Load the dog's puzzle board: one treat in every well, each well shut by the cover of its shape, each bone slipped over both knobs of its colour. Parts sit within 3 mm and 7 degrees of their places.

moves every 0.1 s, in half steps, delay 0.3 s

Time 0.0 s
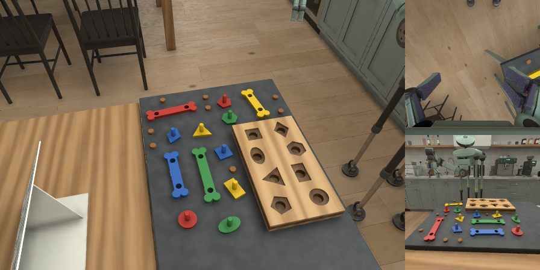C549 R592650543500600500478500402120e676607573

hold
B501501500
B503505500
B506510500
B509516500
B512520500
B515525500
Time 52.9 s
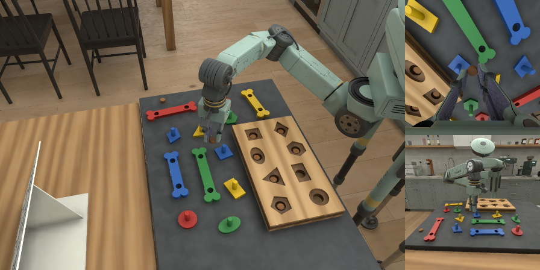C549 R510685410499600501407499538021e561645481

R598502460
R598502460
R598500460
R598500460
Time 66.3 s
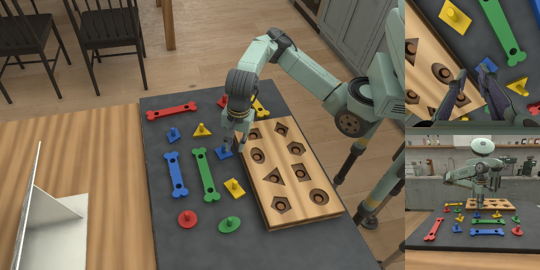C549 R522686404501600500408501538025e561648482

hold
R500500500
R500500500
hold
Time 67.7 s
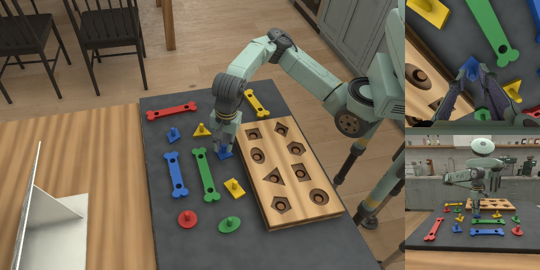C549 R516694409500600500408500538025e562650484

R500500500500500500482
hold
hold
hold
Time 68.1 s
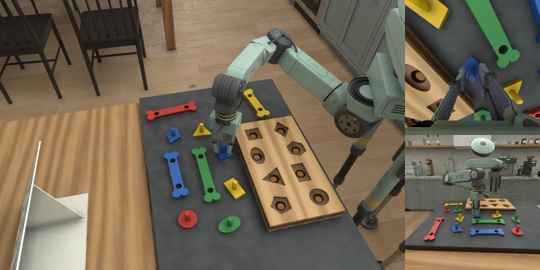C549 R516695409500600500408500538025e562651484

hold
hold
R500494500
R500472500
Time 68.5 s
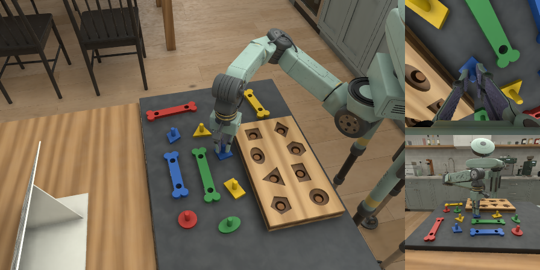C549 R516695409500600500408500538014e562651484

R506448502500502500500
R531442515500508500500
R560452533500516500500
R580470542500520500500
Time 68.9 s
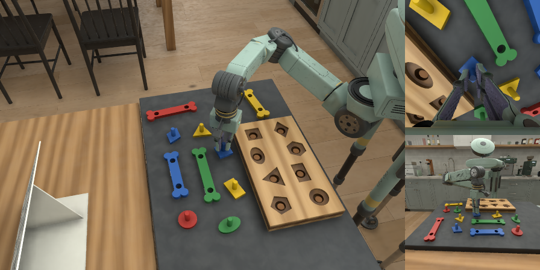C549 R516691409500600500408500538014e562649484

R589488547501522498500
R584498543501520498500
R571502536499516498500
R542508522
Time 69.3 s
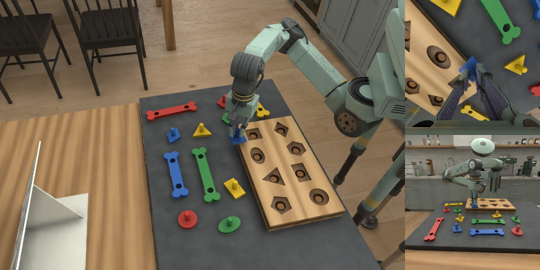C549 R530682416499600500413499549014e572644490

R512512508501504496500
R500512500
R501506498500500500500
R500502500
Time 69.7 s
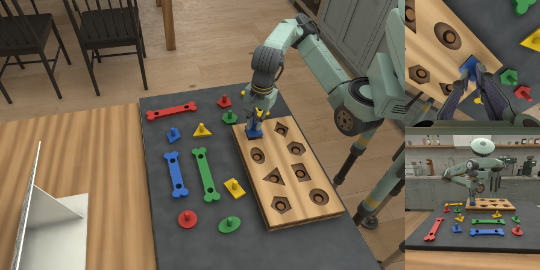C549 R542683422499600500418500557014e584645499

hold
hold
hold
R500508500500498500500
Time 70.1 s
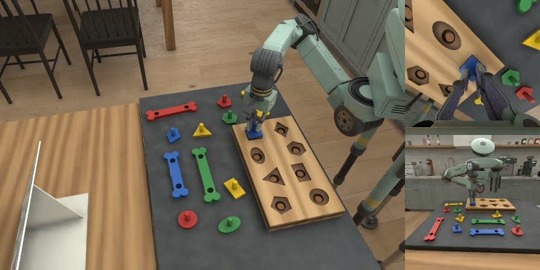C549 R542684422500600500418500557014e584645499

R500514500500496500500
R500516500
R501516498
hold
R500502500
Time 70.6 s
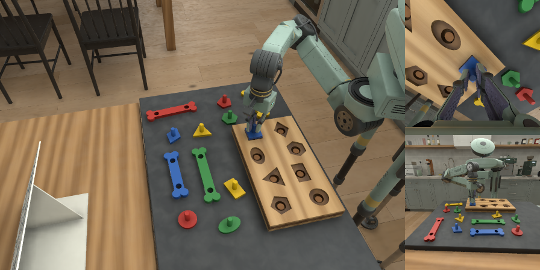C549 R542685422500600500417500556014e584646499

hold
hold
R500502500500500500510
hold
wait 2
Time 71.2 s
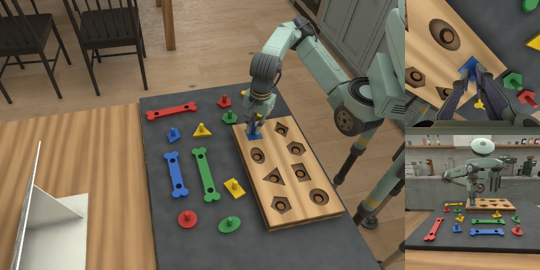C549 R542687422500600500417500556014e583647499

hold
hold
R500488500
R499468502
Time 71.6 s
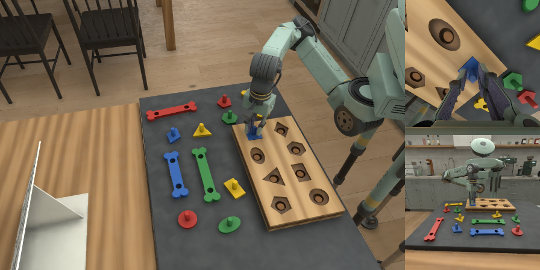C549 R542688422500600500417500556024e583647499

R489458518500500500503
R467464545
R453476566e524496511
R449490575e532488511
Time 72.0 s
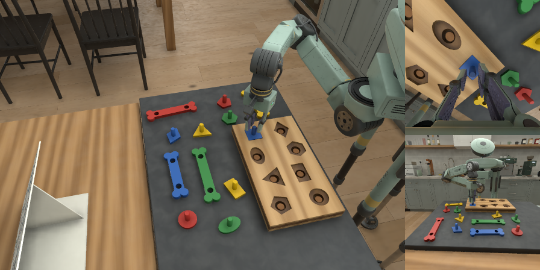C549 R541683422500600500417500556024e584646499

R448502577e524498511
R449518575
R456530563e509518511
R473538538e515500506
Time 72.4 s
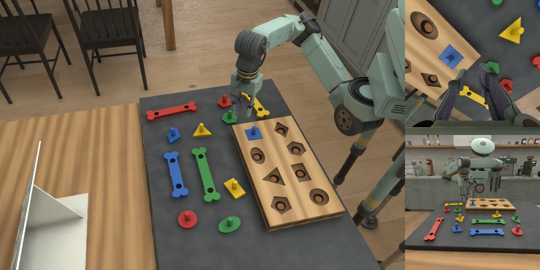C549 R531679437500600500417501556027e588644501

R487532517e516488502
R496518507
R499508502
hold
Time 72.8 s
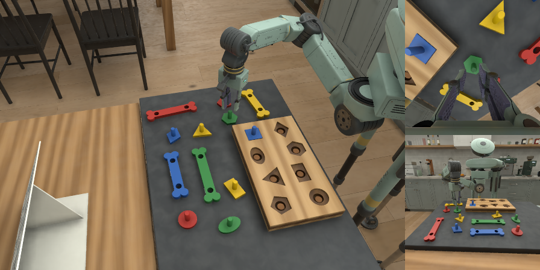C549 R523685448501600500417501556027e591647503

R501500498
hold
hold
R500514500
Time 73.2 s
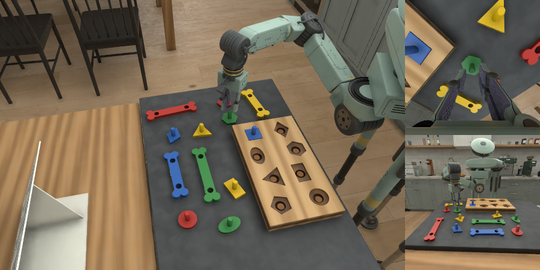C549 R523687449500600500417500556027e592646503

R500526500
R500534500
R500532500
R500522500
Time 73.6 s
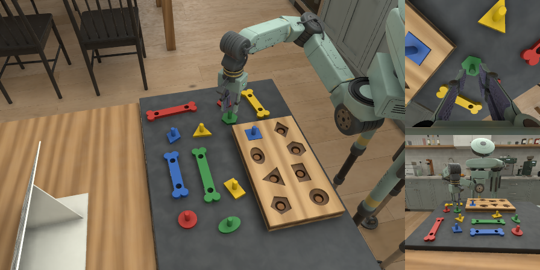C549 R523689449500600500417500556027e592646503

R500510500
hold
hold
R500500500500500500481
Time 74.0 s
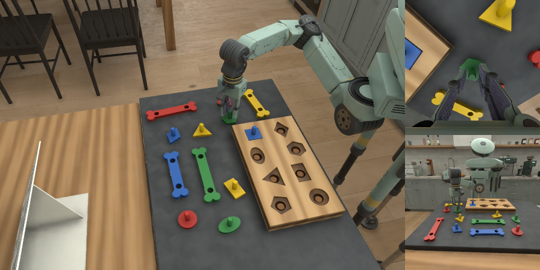C549 R523694449500600500417500556027e592649504

hold
hold
hold
hold
hold
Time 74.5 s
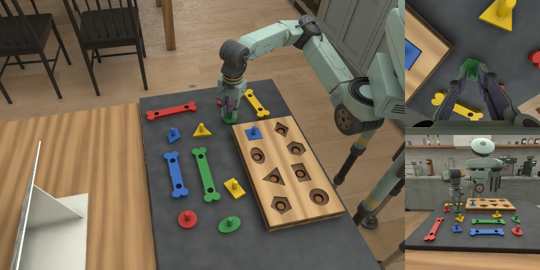C549 R523695449500600500417500556020e592649504

R500496500
R501474498500496500500
R503446497500492500500
R515422490500486500500
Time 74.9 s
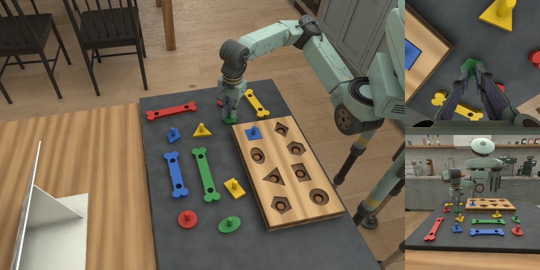C549 R523695449500600500417500556014e592649504

R529414477500482500500
R551430458500480500500
R568456442501480498500
R577480436501480498500
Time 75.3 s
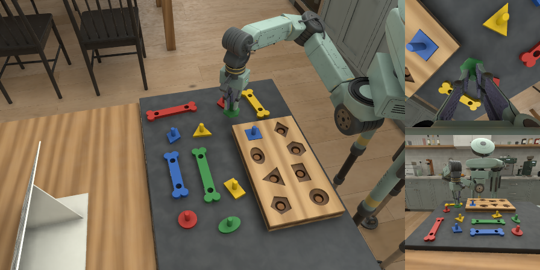C549 R525682447500600500413500549014e593645503

R582494433501480498500
R585500432499480498500
R582502433499480498500
R583502431499480498500
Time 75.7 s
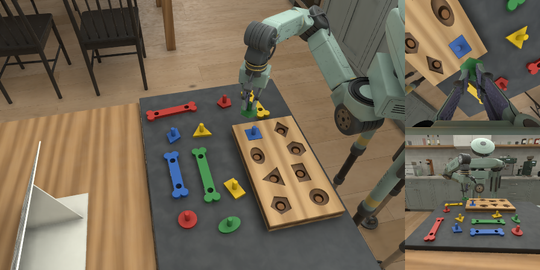C549 R540673434499600501406499535014e595639501

R583502429499480498500
R583510429499480498500
R578522434498482499500
R559538452499484498500e458510487
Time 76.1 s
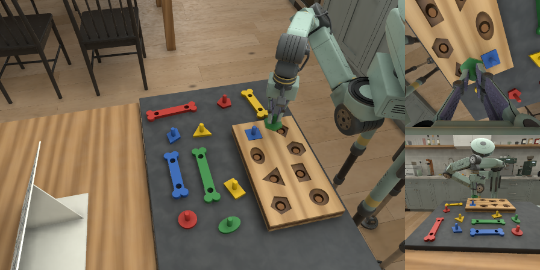C549 R559673419499600501402499521014e594636499

R542550468499486498500e448530492
R519542484499492498500
R505524495
R501512498
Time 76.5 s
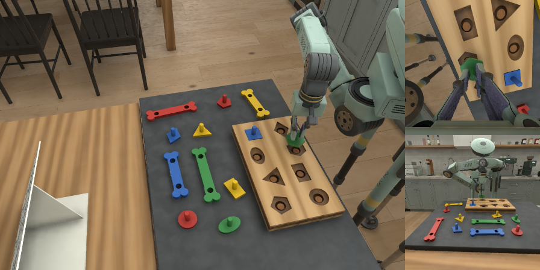C549 R573679407500600501400499507014e588633495

R500506500
R500502500
hold
hold
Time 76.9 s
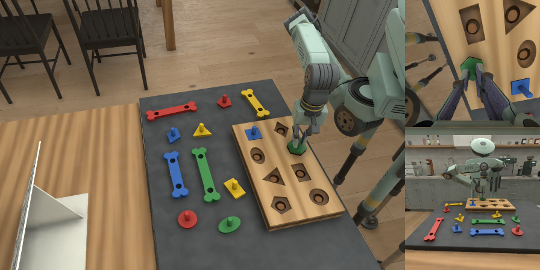C549 R575684406500600500400500505014e584636495

R500506500500498500500
R500514500
R500516500
R500514500
hold
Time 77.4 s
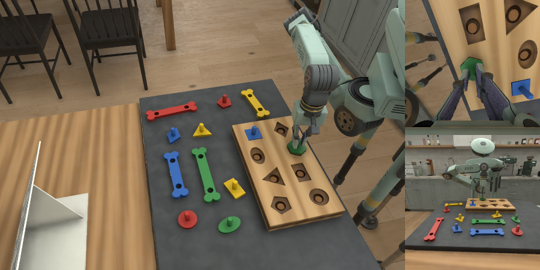C549 R575685406500600500400500505014e584637495

hold
R500502500
hold
R500502500500500500510
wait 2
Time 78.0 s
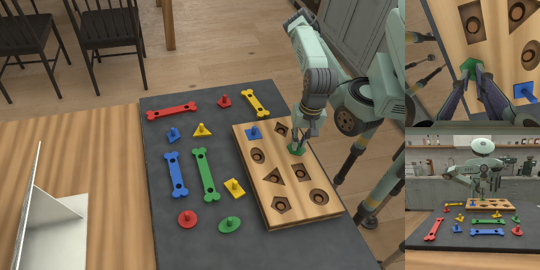C549 R575687406500600500400500504014e583638495

hold
hold
hold
R498488499
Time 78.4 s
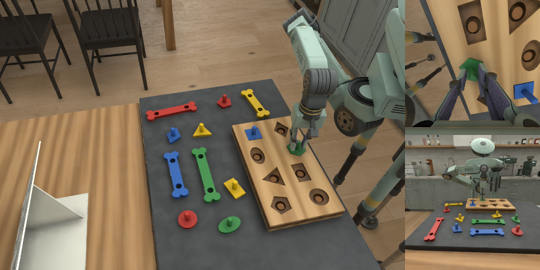C549 R575688406500600500400500504024e583638495

R495464496
R475454485500500500503
R445464466e450488462
R420480449e423502448
R413494445e428500443
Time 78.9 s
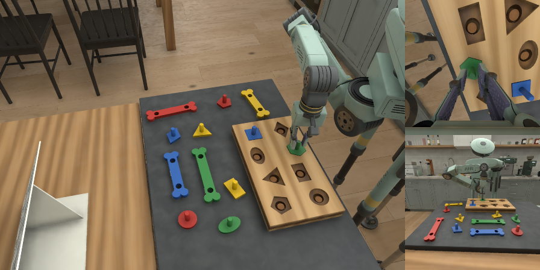C549 R574684406500600500400500505024e583637494

R411498445499500502500e439496444
R411500445e429516439
R411502445e433522440
R409502444e446510438
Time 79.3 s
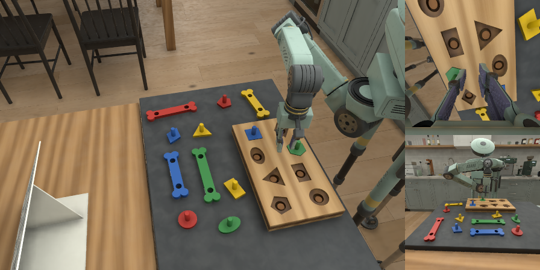C549 R559679396501600501400501504027e570635484

R411504445
R415514446
R424526452
R447540467
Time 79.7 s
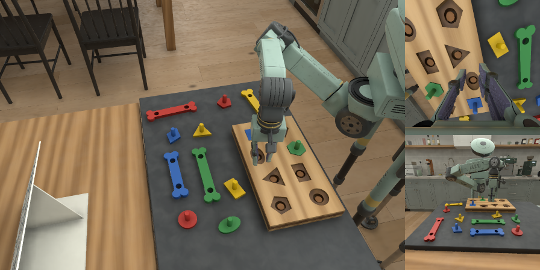C549 R540678384501600500400501504027e557638470

R468540481
R488524492
hold
R500502500
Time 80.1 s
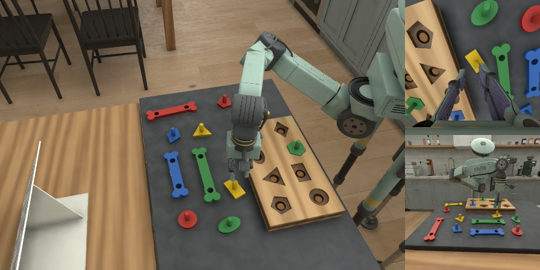C549 R524684374501600501400501504027e549640459

hold
hold
hold
R500514500
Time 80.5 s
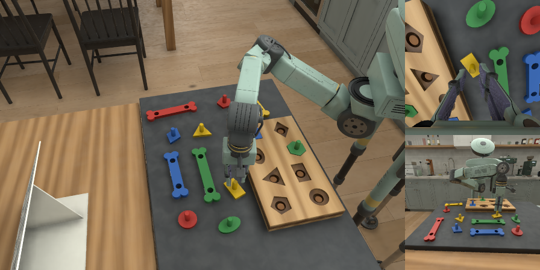C549 R523687373500600500400500504027e548641459

R500526500
R499532502
R502530501
R502522501
R500512500
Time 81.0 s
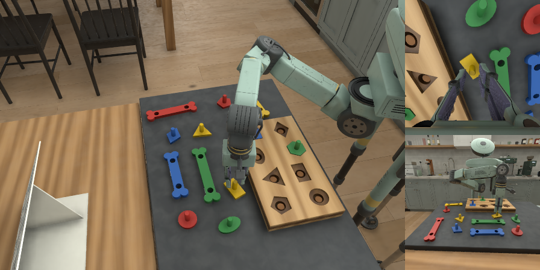C549 R523690373500600500400500504027e548643459

hold
hold
R500500500500500500481
hold
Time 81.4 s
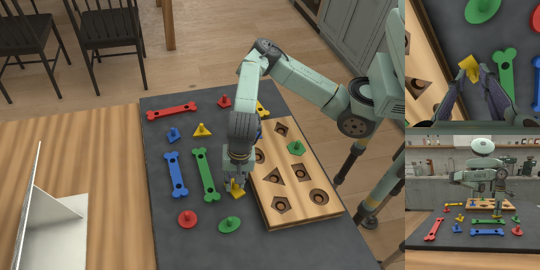C549 R523695374500600500400500504027e547645460

hold
hold
hold
hold
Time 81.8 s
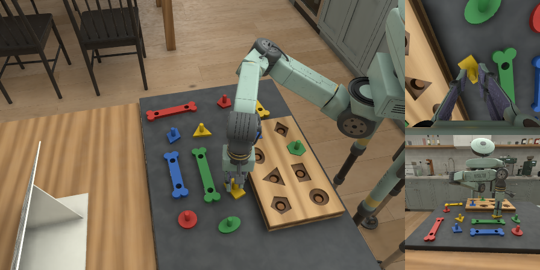C549 R523695374500600500400500504020e547645460

R500496500
R504476501500502500500
R512454501500506500500
R540444507500512500500
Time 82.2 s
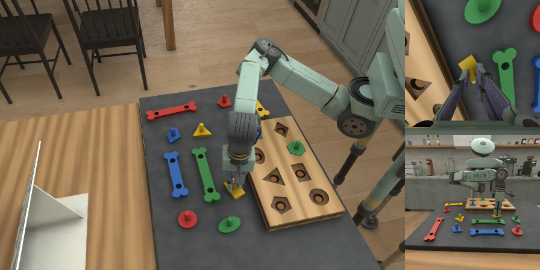C549 R523695374500600500400500504014e547645460

R569448513500516500500
R588466518500518500500e528474526
R599486518501518498500e512506526
R601496519501518498500e510510525
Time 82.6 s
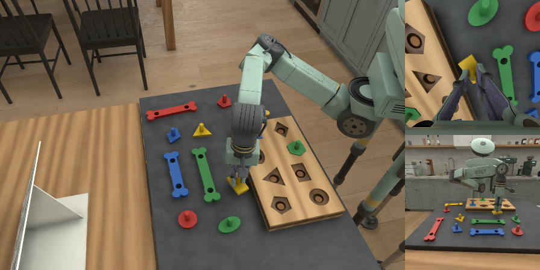C549 R527687374500600500400500509014e550640460

R603500518501518498500
R601500517501518498500e521486520
R599500518501518496500e503508511
R587500517501516496500e498510508
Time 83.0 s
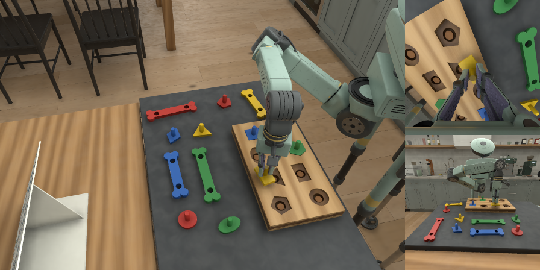C549 R547682378499600500403499523014e554638467

R571502513501512498500
R542508507
R514514502499502498500
R502512499
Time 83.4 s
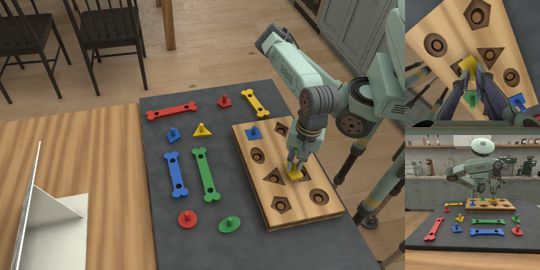C549 R568682382499600500406499535014e557637470

R500506500
R500502500
hold
hold
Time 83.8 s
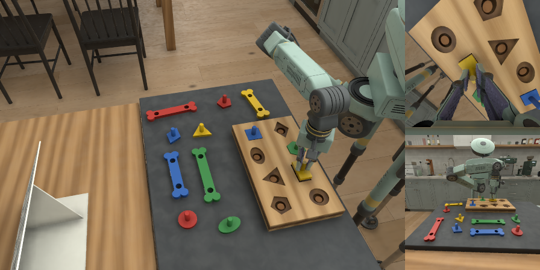C549 R574684383500600500407500538014e557637471

R500506500
R500514500500498500500
R500516500
R500514500
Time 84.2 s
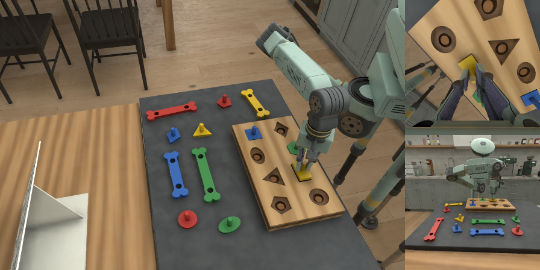C549 R574684383500600500407500538014e557637471

hold
hold
R500502500
hold
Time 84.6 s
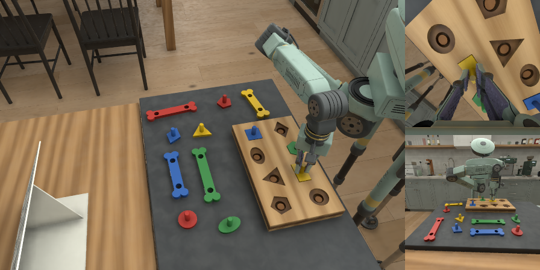C549 R574687383500600500407500537014e557638471

R500502500500500500510
hold
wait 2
R498496499
R495474496
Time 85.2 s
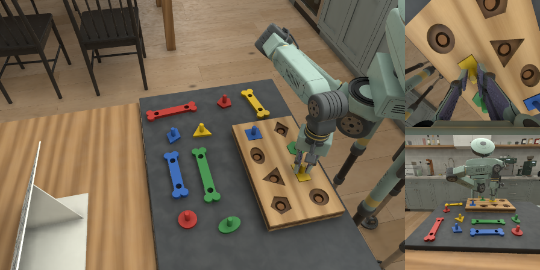C549 R574688383500600500407500537023e557638471

R483452493
R449458480
R416474465500500500503
R401490461502500501503
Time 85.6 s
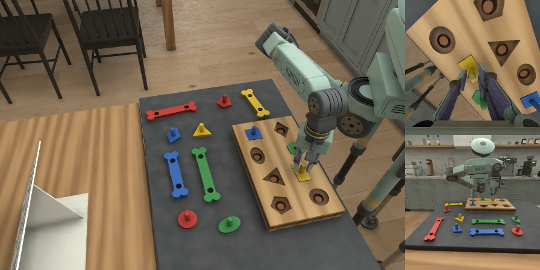C549 R573684382500600500407500537024e557638471

R397498460
R397500458499500502500
R394500457
R395502459
